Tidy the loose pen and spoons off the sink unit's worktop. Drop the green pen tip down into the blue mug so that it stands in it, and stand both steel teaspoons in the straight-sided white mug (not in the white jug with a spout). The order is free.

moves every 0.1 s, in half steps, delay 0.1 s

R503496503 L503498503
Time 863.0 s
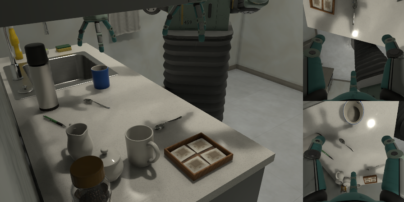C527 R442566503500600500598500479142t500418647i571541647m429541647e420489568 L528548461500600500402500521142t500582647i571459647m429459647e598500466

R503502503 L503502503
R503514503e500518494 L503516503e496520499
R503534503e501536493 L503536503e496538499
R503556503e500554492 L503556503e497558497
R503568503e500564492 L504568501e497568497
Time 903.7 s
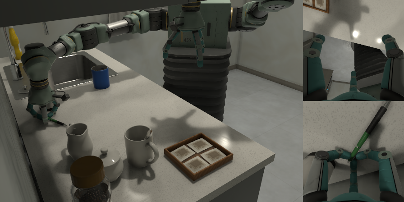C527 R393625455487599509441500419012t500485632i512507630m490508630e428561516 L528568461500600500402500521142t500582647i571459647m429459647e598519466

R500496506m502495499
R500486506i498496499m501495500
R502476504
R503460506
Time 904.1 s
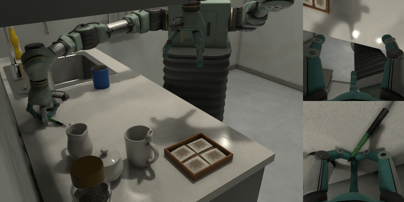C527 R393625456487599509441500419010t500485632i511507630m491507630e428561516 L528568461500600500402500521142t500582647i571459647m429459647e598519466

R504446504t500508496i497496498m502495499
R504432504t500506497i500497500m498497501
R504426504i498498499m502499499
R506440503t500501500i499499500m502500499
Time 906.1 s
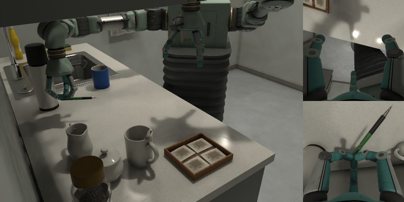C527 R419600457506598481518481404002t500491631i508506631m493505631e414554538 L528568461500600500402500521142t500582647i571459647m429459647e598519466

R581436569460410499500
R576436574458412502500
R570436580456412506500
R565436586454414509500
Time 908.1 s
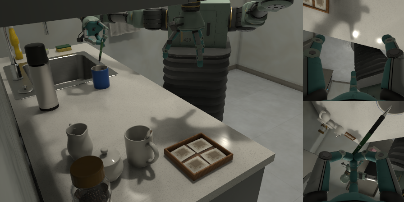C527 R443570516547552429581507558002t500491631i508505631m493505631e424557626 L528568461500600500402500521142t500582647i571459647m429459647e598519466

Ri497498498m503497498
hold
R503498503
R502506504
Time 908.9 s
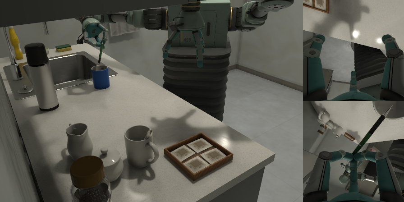C527 R443573517547552429581507558002t500491631i508505631m494504631e425558627 L528568461500600500402500521142t500582647i571459647m429459647e598519466

R495574514
R495572514e510518509
R495568514
R495554512
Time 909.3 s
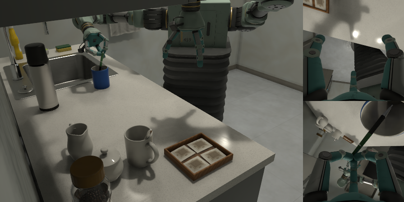C527 R442584519546552428581508558002t500491631i508505631m494504631e428559630 L528568461500600500402500521142t500582647i571459647m429459647e598519466

R496542510
R499528507
R500518506
hold
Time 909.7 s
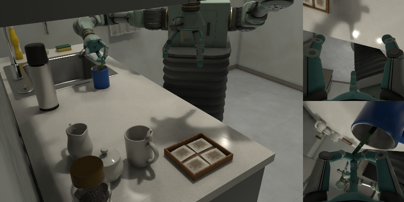C527 R441591520546552428581508558002t500491631i508505631m494504631e429562631 L528568461500600500402500521142t500582647i571459647m429459647e598519466

hold
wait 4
R503496500
hold
hold
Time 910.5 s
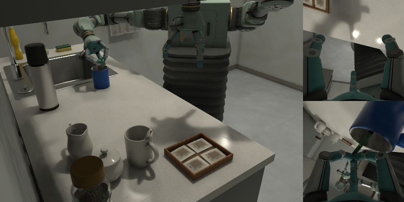C527 R441592520546552428581508558002t500491631i508505631m494504631e429562631 L528568461500600500402500521142t500582647i571459647m429459647e598519466

R503498500
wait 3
Ri498498498m502498498
R503494503t500496501i503501500m497501500
R503492503t500485503i513507502m486507502
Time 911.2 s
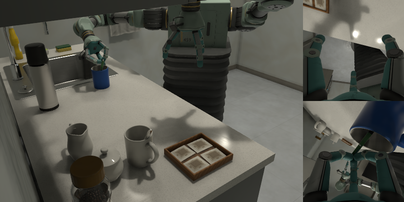C527 R441592520546552428581508558002t500491631i508505631m494504631e429561631 L528568461500600500402500521142t500582647i571459647m429459647e598519466

R503490503t500478502i520511502m479511502
R503486503t500481502m481511502
R501480501t500490500
R503468500
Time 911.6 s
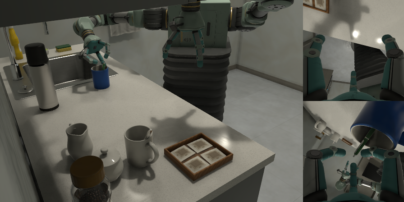C527 R441591520546552428581508558046t500468634i526515633m473515633e429561631 L528568461500600500402500521142t500582647i571459647m429459647e598519466

R503456500
R503442500
R503428503e492492490
R503418503e489492485
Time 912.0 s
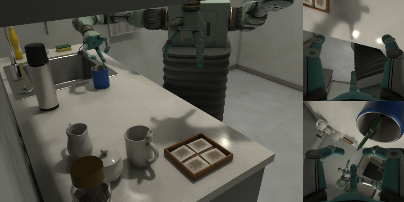C527 R441585520546552428581508558049t500468634i528516633m471517633e429560631 L528568461500600500402500521142t500582647i571459647m429459647e598519466

R503410503
R503400503
R503396503
R504402501
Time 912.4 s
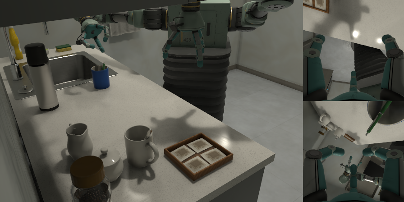C527 R441572520546552428581508558049t500468634i528516633m471517633e427558630 L528568461500600500402500521142t500582647i571459647m429459647e598520466

R504418501
R504444501
hold
hold
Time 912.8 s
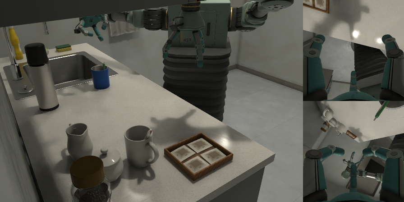C527 R441560520546552428581508558049t500468634i528516633m471517633e425555627 L528568461500600500402500521142t500582647i571459647m429459647e598519466

hold
hold
hold
hold
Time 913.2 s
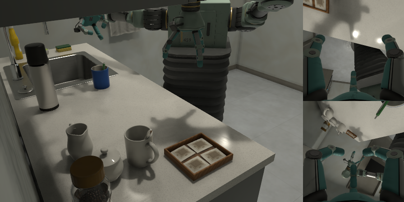C527 R441559520546552428581508558049t500468634i528516633m471517633e425555626 L528568461500600500402500521142t500582647i571459647m429459647e598520466

hold
hold
hold
hold
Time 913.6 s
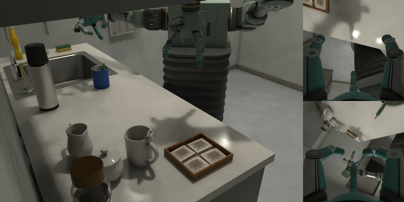C527 R441559520546552428581508558049t500468634i528516633m471517633e425555626 L528568461500600500402500521142t500582647i571459647m429459647e598520466

done
